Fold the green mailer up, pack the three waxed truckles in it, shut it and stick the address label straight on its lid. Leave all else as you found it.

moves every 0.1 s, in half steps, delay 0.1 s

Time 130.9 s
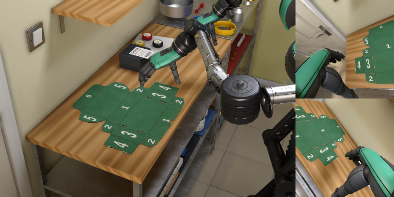C537 R560701616500600499400500505096t515488623i521606624m504606625r487607622l472604602e644593615 L513687525500600500600500496096t515512623i521394624m504394625r487393622l472396602e557644440

hold
B498498495
B492493481
B483486463
B476481449
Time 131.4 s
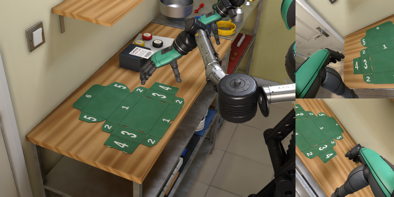C537 R566701620501600500400501508096t515488623i521606624m504606625r487607622l472604602e648593616 L515687531500600501600500492096t515512623i521394624m504394625r487393622l472396602e557644443

B472478441
B471477438
B473478442
B479483453
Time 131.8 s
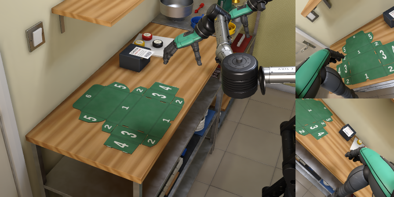C537 R604701640500600499403500526096t515488623i521606624m504606625r487607622l472604602e680593620 L538687562500600500597501474096t515512623i521394624m504394625r487393622l472396602e561644465

B487489469
B495496487
hold
hold
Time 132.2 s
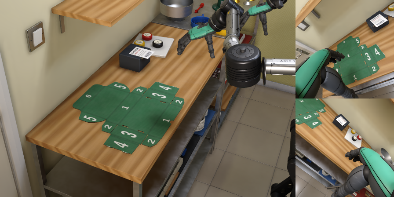C537 R620701645499600499406500533096t515488623i521606624m504606625r487607622l472604602e699593620 L548686572499600500595501467096t515512623i521394624m504394625r487393622l472396602e565644478

hold
hold
R507500502
L504498501
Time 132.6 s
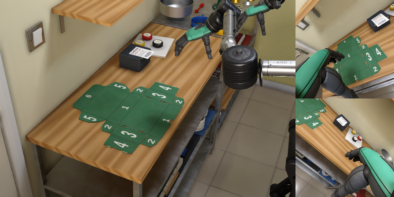C537 R618701645500600499406500533096t515488623i521606624m504606625r487607622l472604602e698593620 L546687572500600501595500467096t515512623i521394624m504394625r487393622l472396602e564644477

hold
hold
R498500499
R500506500e500506500 L500506500e502520501
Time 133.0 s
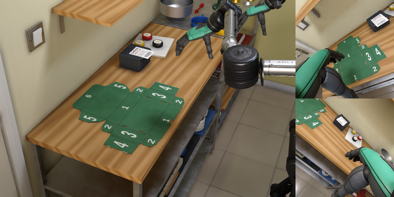C537 R618701645500600499406500533096t515488623i521606624m504606625r487607622l472604602e698593620 L547687572500600500595500467096t515512623i521394624m504394625r487393622l472396602e565644478

R502516501e498516499 L502516501e505548503
R502530499e496526499 L502530501e507568504
R499540498e498540501 L500540500e507576504
R498550499e505552505 L498550501e507580504
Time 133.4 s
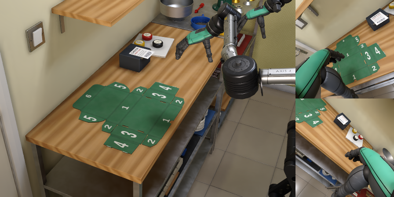C537 R619706645500600499406500533096t515488623i521606624m504606625r487607622l472604602e698597620 L547692572500600500595500467096t515512623i521394624m504394625r487393622l472396602e566653478

R498548499e503552503 L500550500e505576505
R500544500e500544500 L500544500e504568505
R500540500e496538499 L500540500500500500500e503564503
R499536498e493532496 L502536499e501558504
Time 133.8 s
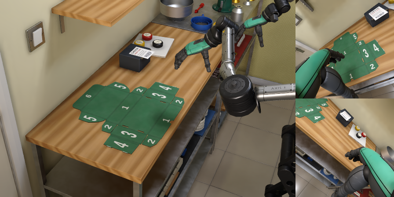C537 R618717645500600499406500533096t515488623i521606624m504606625r487607622l472604602e699608621 L547703572500600500595500467096t515512623i521394624m504394625r487393622l472396602e567669479

R499536498e493532496 L500536500e501558504
R499540498499500498500e493536498 L500542500e502560506
R500542500e493538498 L500542500e502560506
R500542500e493536496 L500540500e502562506
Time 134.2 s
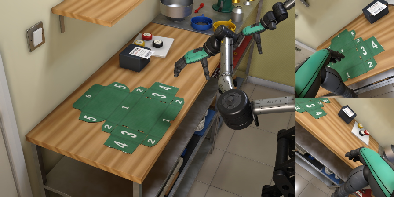C537 R618725645501600499406501533096t515488623i521606624m504606625r487607622l472604602e697616620 L547712572500600500595500467096t515512623i521394624m504394625r487393622l472396602e567682480

R502542499e493536496 L500540500e502564506
R502540499e490532495 L500540500e502562508
R500538500e488530495 L500538500e502562508
R500540500e491536496 L500540500e504564507
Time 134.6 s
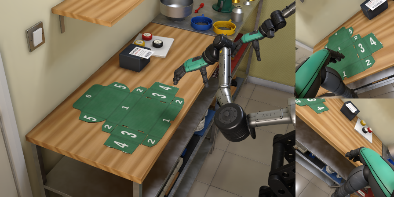C537 R619734645501600499406501533096t515488623i521606624m504606625r487607622l472604602e695623619 L547721572500600500594500467096t515512623i521394624m504394625r487393622l472396602e568696481

R499540498e491536496 L500538500e505566509
R499534498e483524492 L502534499e505566511
R500526500501500502500e470508484 L502524499e504562513
R500514500e478502488 L499512498e508544512
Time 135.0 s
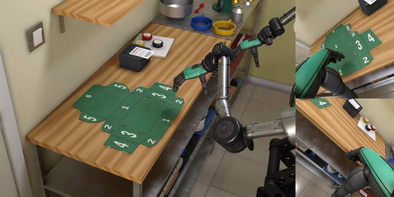C537 R618743645501600499406501533096t515488623i521606624m504606625r487607622l472604602e693630618 L547729572500600500594500467096t515512623i521394624m504394625r487393622l472396602e569710483

R499502498e493500496 L499502498e510522507
hold
hold
hold
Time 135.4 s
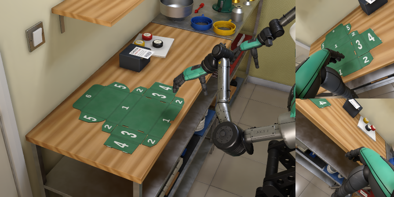C537 R618743645500600499406500533096t515488623i521606624m504606625r487607622l472604602e690630616 L547729572500600500594500467096t515512623i521394624m504394625r487393622l472396602e570716485

hold
Rt504502501i500502499 L498502501
Rt531521502i501510496m500507499r500502499
Rt555551491i503526485m500518496r499512496l498504498
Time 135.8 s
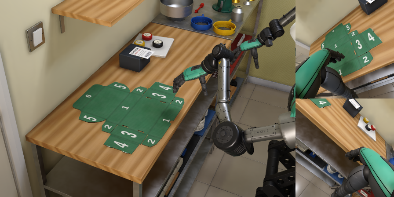C537 R618743645500600499406500533096t518489624i521606624m504607625r487607622l472604602e690630617 L547729572500600500594500467096t515512623i521394624m504394625r487393622l472396602e570716485

Rt555578471i505533477m500531489r497520491l494509493
Rt520589454i505528477m500537480r496532480l490515487
Rt489568460i503517483m501524485r496524482l490515485
Ri501508491m501512490
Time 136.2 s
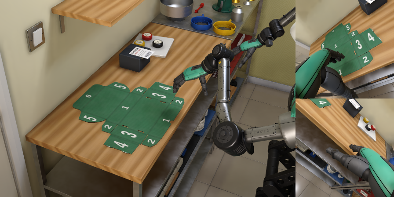C537 R618743645500600499406500533048t579578589i526638604m504644611r484635607l465614595e690630617 L547729572500600500594500467096t515512623i521394624m504394625r487393622l472396602e570716485

Rt485514493m500506494r499506493
Rt492505498
Rt495503500 Lt503498501i500498499
Rt497502499 Lt530479502i501490496m500493499r500498499
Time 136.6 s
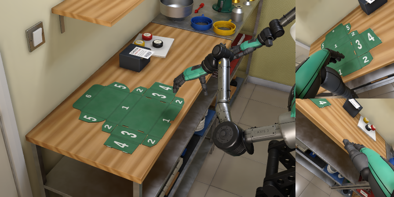C537 R618743645500600499406500533029t558602576i526640601m504653602r482644598l460620589e690630617 L547729572500600500594500467096t515512623i521394624m504394625r487393622l472396602e570716485

Lt555449491i503474485m500482496r499488496l498496498
Rt499501499 Lt555422471i505467477m500469489r497480491l494491493
Rt499501499 Lt521412454i505472477m500463480r496468480l490485487
Lt490432460i503482483m500476485r496476482l490485485
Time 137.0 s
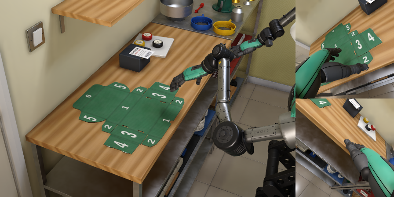C537 R618743645500600499406500533028t556604575i526640601m504653602r482644597l460620589e690630617 L547729572500600500594500467068t577451607i525368609m504368618r486377615l469391599e570716485

Lt480462477i501492491m501488490
Lt485485491m501494494r499494493
Rt501499500 Lt491494498i500499499
R493498496 L496500493501502502500i500500499m500497497r500498498
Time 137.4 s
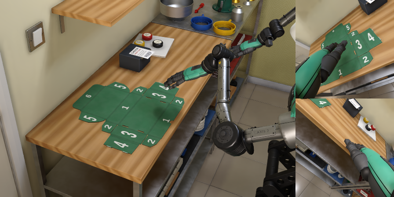C537 R618743645500600499406500533028t555604574i526640601m504653602r482644597l460620589e690630617 L547729572500600500594500467031t560398575i526357597m505348603r482357598l461380589e570716485

R477496486501496502500t500500501 L484502480502506501500e485496469
R454494471501492502500 L466502460502514501500e480498443
R425490457501488504500 L446504436503522503500e482504416
R403484444502486506500 L431506418503526503500
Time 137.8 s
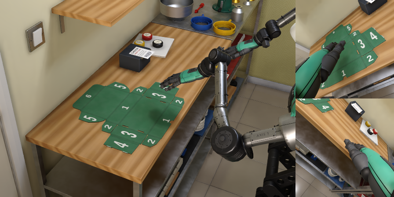C537 R611743641499600500404499529028t556604575i526640601m504653602r482644597l460620589e694635619 L542730566498600501592502460030t556397575i527357597m505347602r482355597l460380589e567716479

R390482436502484506500 L421506406504530505500
R385482433502482506500 L418508403505532505500
R385482433500482506500 L418508403505532505500
R386482435500484508500 L418506403504532505500
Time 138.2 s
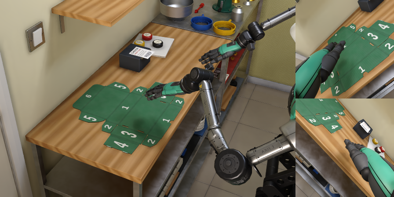C537 R587739627495600500402495517028t555604575i526640601m504653602r482644597l460620589e691653630 L524731546495600505580507440030t556397575i527357597m505347602r482355597l460380589e566717455

R386484435500484508500 L418506403504532505500
R386484435502484508500e408682514 L422514408504530505500
R385486433502482506500e389660490 L431526418504526505500
R392492433502482506500 L444546435503522503500
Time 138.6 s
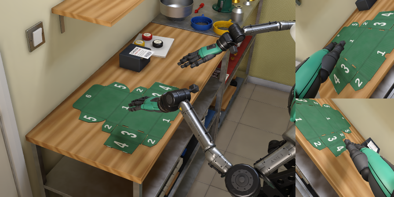C537 R562735614490600500401490505028t555604575i526640601m504653602r482644597l460620589e676687638 L507733526493599509564512424030t556397575i527357597m505347602r482355597l460380589e569713436

R406508441502486506500 L460568455503516503500
R429534454500488506500 L480578474
R451562468499492504500 L493566490500502500500
R472572483501496504500 L499544498500502500500
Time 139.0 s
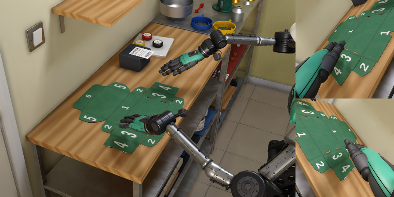C537 R543739603487599499401487495028t555604575i526640601m504653602r482644597l460620589e654707632 L499748517492599512556514418030t556397575i527357597m505347602r482355597l460380589e573714431

R490564493
R499546496
hold
R502506499
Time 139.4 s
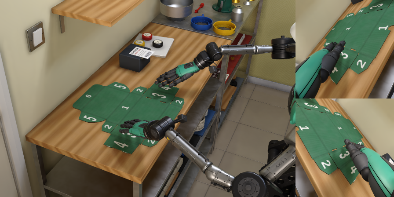C537 R540751601486599499401486493028t555604575i526640601m504653602r482644597l460620589e652713628 L499752517493599512555514418030t556397575i527357597m505347602r482355597l460380589e574716432

L500500500
hold
Re499508496
Re501530481
R499500498e501552466
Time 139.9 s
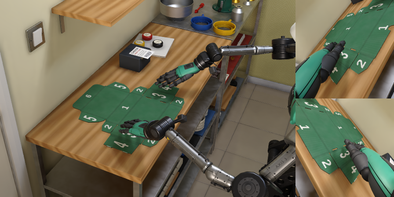C537 R540751601486599499401486494028t555604575i526640601m504653602r482644597l460620589e652713628 L499752517493599512555514418030t556397575i527357597m505347602r482355597l460380589e574716432

Re498558457
Re496560451
R500498500e494556443
Re491556438
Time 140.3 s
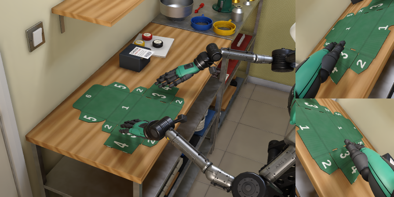C537 R540751601486599499401486493028t555604575i526640601m504653602r482644597l460620589e652725619 L499752517493599512555514418030t556397575i527357597m505347602r482355597l460380589e573716432

Re487552433
Re484548430
Re483538432
hold
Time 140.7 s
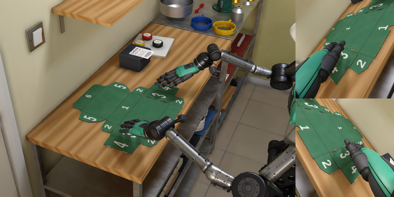C537 R540751601486599499401486494028t555604575i526640601m504653602r482644597l460620589e649736605 L499752517493599512555514418030t556397575i527357597m505347602r482355597l460380589e573716432

R502500499
Re497502497
hold
hold
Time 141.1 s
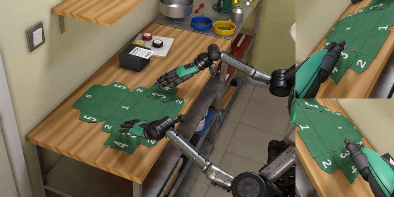C537 R540751601486599499401486494028t555604575i526640601m504653602r482644597l460620589e648739600 L499752517493599512555514418030t556397575i527357597m505347602r482355597l460380589e573716432

R498520499500498500500 L498520499
R498542499 L498542499e504506501
R498554499 L498554501
R498552501 L496552499
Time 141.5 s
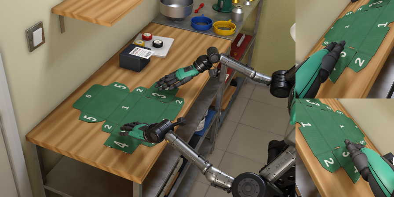C537 R540755601486599499401486493028t555604575i526640601m504653602r482644597l460620589e649740599 L499756517493599512555514418030t556397575i527357597m505347602r482355597l460380589e574717432

R500546500 L500548500
R502538499 L502536499501500502500
R507522494 L509524493i500501501m500502503
R514514490i501502497 L516518489i500501502m500503504
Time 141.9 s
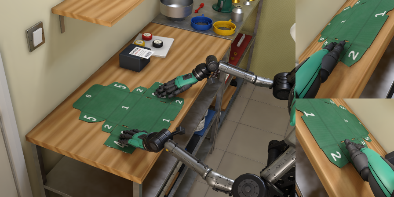C537 R540764601485599499401485493030t555604575i526642599m504655600r482644597l460620589e651741597 L498765517491599513555516418031t556397575i526356596m504344598r482354596l460380589e575720433

R524510483m501497503r500501500 L526514482i501501502
R536510473i503500499m502496504 L538512473m501505506
R546508466i503500499m502495505r500499502 L548512465i501503504m501506507
R552506462i503499499m502497504 L554510462i501504505m501506508r500503504
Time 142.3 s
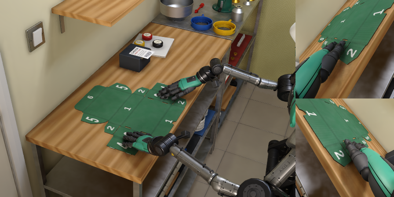C537 R544765598484599499402484493031t555604575i525644596m503656598r482647596l460620589e657743596 L503766514490598514555517418034t556397575i526354593m504342596r482353594l460380589e579720427

R554508462i502497502m502497504r500498502 L553510460m501507509
R552508462i502499498m502496505 L553512460i501504505m501508509r500504505
R548508465m502495506 L550512463i501504505m501510511r500505506
R544508471i502499499m501495507 L545512468494500493500i501504505m501510511
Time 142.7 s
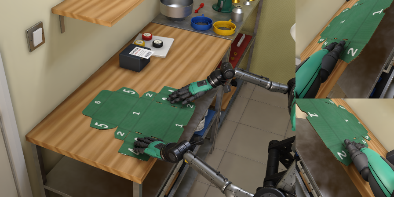C537 R555765590483599499402483493031t555604575i527644596m504656598r482646597l460620588e667744593 L513765506489598514555518418033t556397575i527355595m504343597r482353595l460380589e586716416

R531506479i501498500 L535512476
R521506486i500500499m501493509e512502490 L524514483m501510511r500504505
Ri500500499m501492509r501498503 Lm501510511
R505508496i499500502m501491510 L506514492i500503503m502511512
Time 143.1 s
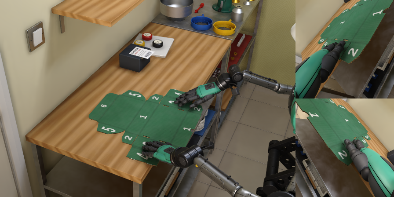C537 R562765585483599499402483493031t555604575i528643595m504656599r482646596l460620588e674745591 L520765502489598514555518419031t556397575i527356596m504344599r482355597l460380589e590712410

Ri498499503m501491509r501498502 Lr500503503
Ri498498504 Lm502512512r500503503
R503508497i499499502m501491509 Li500504504m501512512
R507508494r501498502 L506516492m501513513r500504504
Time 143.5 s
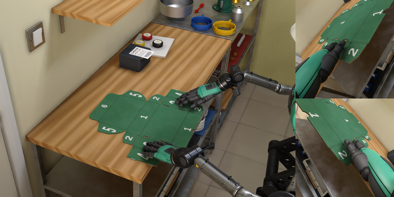C537 R562765585483599499402483493030t555604575i527643596m504655599r482645597l460621588e674745590 L520765501489598515555518418031t556397575i527356597m504345600r482355597l460380589e590712409

R511508488500502492500i499499502r501498502l500502497 L505516490494502493500
R516508483500504492500 L506516486494504493500m501513513
R519510480500504494500m502491509 L506516484491506492500r500503503
R518510482500504494500i499500501m502491510r500498502 L506516484491506492500m501513513
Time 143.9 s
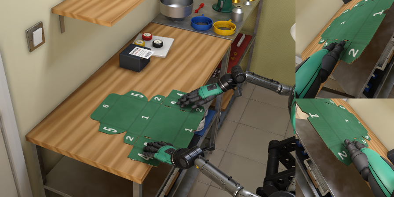C537 R564765583484599499401484495030t555604575i527643597m504655600r483645597l461621588e676745589 L520765501489598515554519418030t556397575i527357597m504346601r483356598l460380588e590711408

R513510486 L506518486
R508508491500502492500m502491510r500498502
Ri500498503m502490511r500498503 Li499502503m501514514r500502502
Ri500497504r500499502
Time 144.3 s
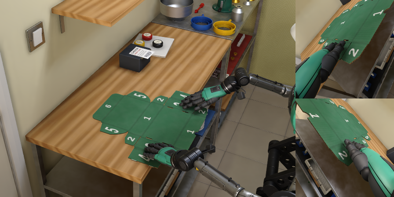C537 R566765580483599500401483497031t555604575i526644597m504655600r482644598l461620588e678745586 L521765499489598515551519416030t556397575i527357597m505346601r483356598l460380588e591710408

R502510499i501497503m502489511r500498502 Lr499502502
R502508499i501497503m502489511r500499501 L504514493i499502502m501515514r499502503
R502492499i501501498 L502496493i499503503
R504472499 L503478495i499502502m501515515
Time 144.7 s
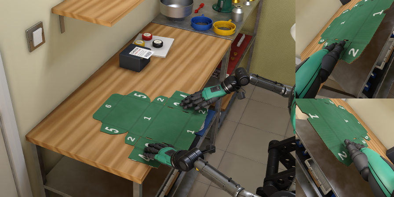C537 R566765580483599500401483498029t555604575i526642599m504653602r482643599l461620588e678745586 L521765499490598515551519416030t556397575i527357598m505345601r482356598l460379588e591710407

R501456502i500504495r500501499 L506464498i499500500r500501500
R493450506499498498500i500503496m500494505r500501498 L514460504495502495500i500498498m499511509r500498498
R479466521498494501500m499507494r500501498 L533472520498504499500i501498497m499506505r500497497l500498497
R462492536498488501500i500500499m498509491r500501499 L554488537498506499500m499493493
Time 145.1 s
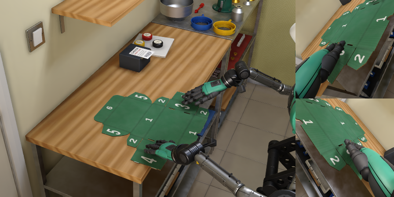C537 R566757581485599500401485497024t555604575i527641600m506643612r482644598l461620588e674745589 L522758499492599513551515415022t556396575i526358599m506360615r482357600l460379588e590707406

R439510557497482503500 L582498554499510498500m499489490r500499498
R419516575495478505500i500500499m499503496 L601500569500512500500m499489490r500498498
R410518586494474508500i500504495m500502498e425476542 L608502573500514500500m500492492
R407520589495474510500 L605502570500514500500r500499498
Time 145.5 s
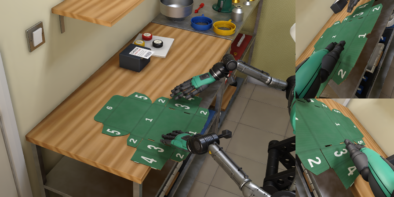C537 R553757592484599496403484484027t555604575i526639603m504652603r482645597l461621588e663743597 L539757509493599512546514412027t556396575i527357597m504351607r482356599l461380588e591709407

R405520590495474510500 L587500558500510500500r500498498
R407520589494474508500 L566502543499508498500
R415518580496476507500 L538512524r500499498
R426516567496480507500 L515522510502502499500r500498498
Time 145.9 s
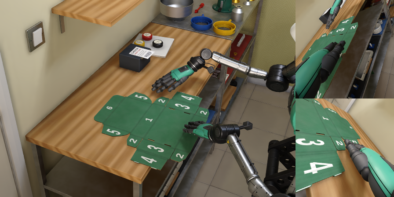C537 R533761611481597487409477466028t555604575i526641601m504653602r482645597l461621588e642734605 L558757522494599512538514409029t556396575i527357597m505347602r482355598l461380588e592718412

R437514555496484507500 L505526503
R449512541498486507500 L502526501r500499498
R459512530498490509500 L500526500r500498498
R468510513497494511500 L501526502
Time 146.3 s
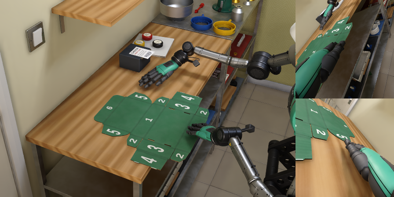C537 R519764624478596481415472455028t555604575i526641601m504653602r482645597l461621588e622720607 L560763524494599513538514408029t556396575i527357597m505347602r482355598l461380588e594720413

R478510496495498512500 L501530502r500499498
R489510491 L500530500r500498498
R495504495499502502500 L500526500
R492502488 L500518500r500499498
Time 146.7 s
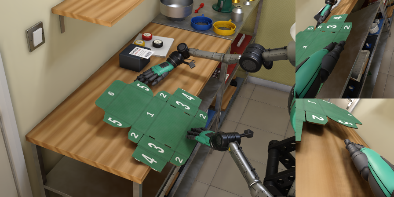C537 R514766624472593478419465454028t555604575i526641601m504653602r482645597l461621588e614712606 L560769524494599513537515408030t556396575i527357597m504346602r483356599l461380588e595722414

R488502472
R479502454499498502500
R471502442497498505500
R466500433 Lr499498497
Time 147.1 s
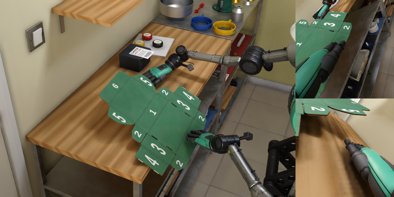C537 R511767619471593477419463454028t555604575i526641601m504653602r482645597l461621588e613714604 L560771524494599513537515408030t556396575i527357597m505347602r483357600l461379588e596723414

R469500434499500504500 L500498500
R474502447499498504500 L500482500r499498496
R481502462499498502500 L500462500r499498495
R488498479 L498448501r499499497
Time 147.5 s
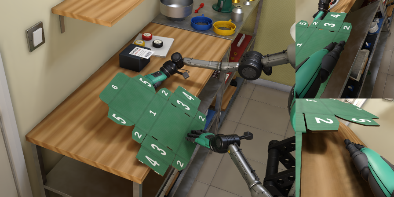C537 R504767605468592476421460454028t555604575i526641601m504653602r482645597l461621588e611716598 L560770524494599513537514408030t556396575i527357597m505347602r483357600l461379588e595722414

Ri501503496 L497444503r499499497
L488448522504496501500r500499499
L473458543511492501500r500500501
L456478565515488500500
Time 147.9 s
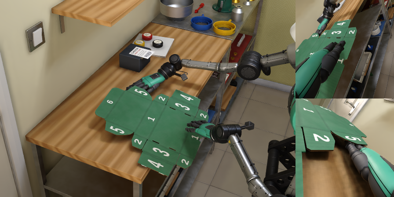C537 R502767602468592475421460454028t555604575i526641601m504653602r482645597l461621588e610715597 L559758526494599515538516409030t556396575i527357597m505347602r482355596l461379588e592721415

L446496582517486501500r500500501
L446506586518486503500
L450512579518488505500
L463526554514490504500
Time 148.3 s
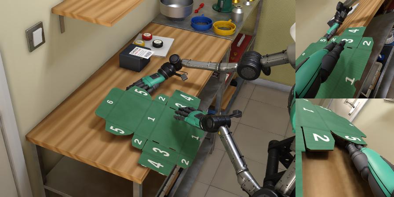C537 R502767603468591475421460454028t555604575i527641600m504653602r482645597l461621588e610715597 L548756543492596525547526415030t556396575i527357597m505347602r482355597l461379588e589730430

L481542528507494502500
L493554512
L499558502
L500556500
